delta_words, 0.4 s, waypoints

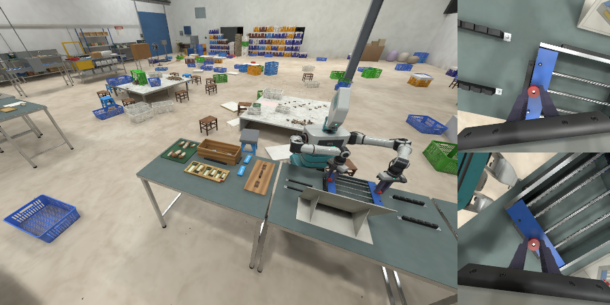R 759 936 908, 0 100 0, 42 0 -91, 29. L 1040 936 789, 0 100 0, -100 0 2, 29. Base. Camera 1007, -1 59 80, 100 1 0

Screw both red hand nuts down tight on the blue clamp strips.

R left 1 up 1 near 1 cw 52 close 9 L up 1 cw 53 close 9 B500500500
